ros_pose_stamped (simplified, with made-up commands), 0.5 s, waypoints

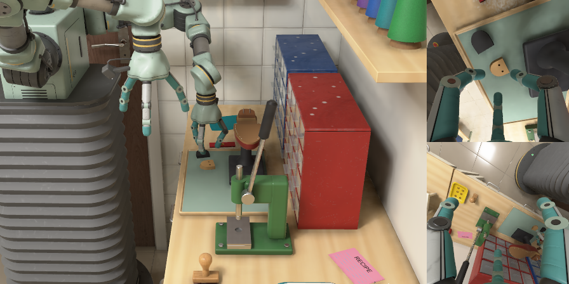R 372 -383 380, 0 0 -100, 0 100 0, 142, tips 0 -82 147, 71 41 147, -71 41 147. L 474 37 83, 0 0 -100, 97 24 0, 52, tips 0 34 146, 29 -17 146, -29 -17 146. Base. Camera 544 -1474 868, -3 89 -46, 100 3 -1
right_pose: {position: {x: 0.3723, y: -0.3825, z: 0.3802}, orientation: {x: 0.000, y: -1.000, z: -0.001, w: 0.001}}
right_gripper: {position: 0.1421}
right_thumb: {thumb_x: 0.0000, thumb_y: -0.0818, thumb_z: 0.1467}
right_index: {index_x: 0.0707, index_y: 0.0408, index_z: 0.1467}
right_middle: {middle_x: -0.0707, middle_y: 0.0408, middle_z: 0.1467}
left_pose: {position: {x: 0.4737, y: 0.0369, z: 0.0833}, orientation: {x: -0.617, y: -0.787, z: -0.001, w: 0.003}}
left_gripper: {position: 0.0518}
left_thumb: {thumb_x: 0.0000, thumb_y: 0.0339, thumb_z: 0.1462}
left_index: {index_x: 0.0292, index_y: -0.0173, index_z: 0.1461}
left_middle: {middle_x: -0.0294, middle_y: -0.0167, middle_z: 0.1460}
base: {forward: 0.0000, left: 0.0000, turn_left: 0.000}

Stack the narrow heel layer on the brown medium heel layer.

right_pose: {position: {x: 0.3721, y: -0.3826, z: 0.3802}, orientation: {x: 0.000, y: -1.000, z: -0.001, w: 0.001}}
left_pose: {position: {x: 0.4748, y: 0.0354, z: 0.0210}, orientation: {x: -0.634, y: -0.774, z: -0.002, w: 0.000}}
left_gripper: {position: 0.0516}
left_thumb: {thumb_x: 0.0000, thumb_y: 0.0336, thumb_z: 0.1462}
left_index: {index_x: 0.0287, index_y: -0.0173, index_z: 0.1461}
left_middle: {middle_x: -0.0292, middle_y: -0.0167, middle_z: 0.1460}
base: {forward: 0.0000, left: -0.0002, turn_left: 0.000}
